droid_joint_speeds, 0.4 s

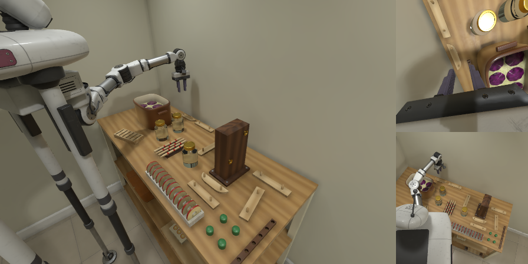R joints -21 99 85 58 85 99 82, 884 -98 1046, 0 0 -100, -86 51 0, 34. Torso joints 667. Base. Camera -151 -748 1456, 75 40 -53, 44 -90 -4

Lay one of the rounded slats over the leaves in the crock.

[0.16, -0.18, 0.09, -0.17, 0.12, -0.17, 1.48, 0.69, 0.000, 0.000, 0.000, 0.000]
